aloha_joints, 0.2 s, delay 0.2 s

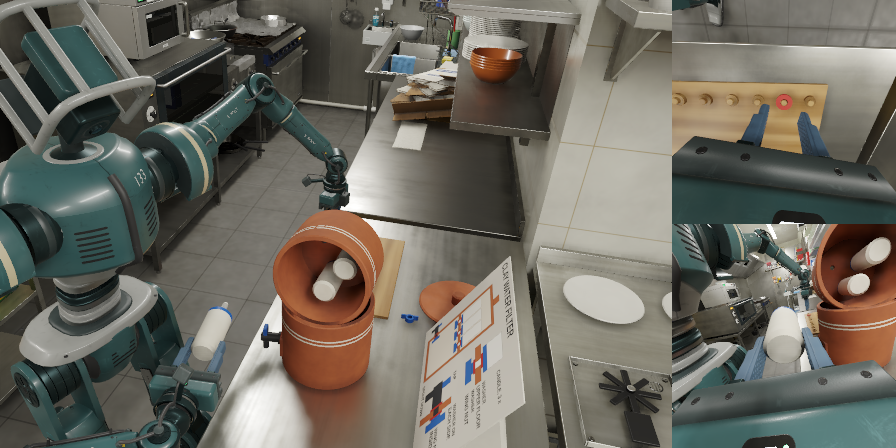R joints 38 43 -64 101 -31 62 -98, 326 -16 199, -38 92 5, 92 38 0, 48. L joints 20 108 -73 81 -56 46 148, 188 681 78, -2 1 -100, -10 99 1, 41. Torso joints 487. Base. Camera 887 -552 919, -42 75 -51, 86 51 4
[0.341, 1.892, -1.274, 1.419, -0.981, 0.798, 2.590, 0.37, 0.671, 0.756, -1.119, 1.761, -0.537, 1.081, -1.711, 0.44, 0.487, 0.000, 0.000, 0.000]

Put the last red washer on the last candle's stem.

[0.312, 1.781, -1.289, 1.338, -0.994, 0.744, 2.586, 0.37, 0.670, 0.755, -1.118, 1.761, -0.534, 1.082, -1.713, 0.35, 0.487, 0.000, 0.000, 0.000]
